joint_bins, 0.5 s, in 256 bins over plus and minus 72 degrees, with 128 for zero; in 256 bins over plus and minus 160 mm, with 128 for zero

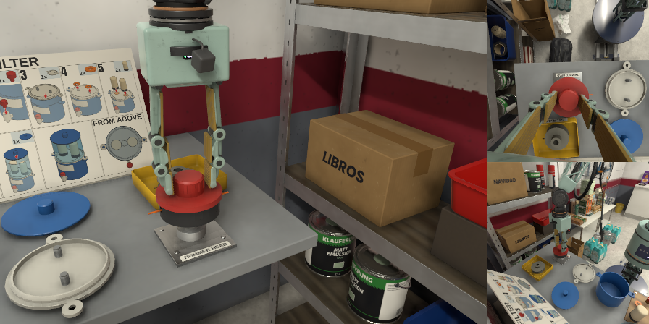R joints 41 43 106 0 31 -32, 599 -501 123, 0 0 -100, 16 99 0, 60. Torso joints 147. Camera 46 -275 423, 78 -47 -42, -51 -86 1

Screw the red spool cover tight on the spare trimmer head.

128 128 128 128 128 48 87 128
